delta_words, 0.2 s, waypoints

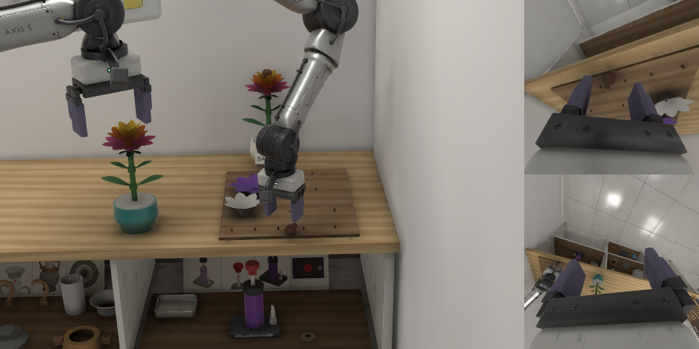R -247 434 1264, 0 100 0, -86 0 -52, 94. L 22 848 1787, 6 99 9, -85 0 52, 60. Base. Camera 927, -1 39 92, 100 3 0

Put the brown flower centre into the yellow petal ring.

R right 0 L right 1 down 4 tipaway 0
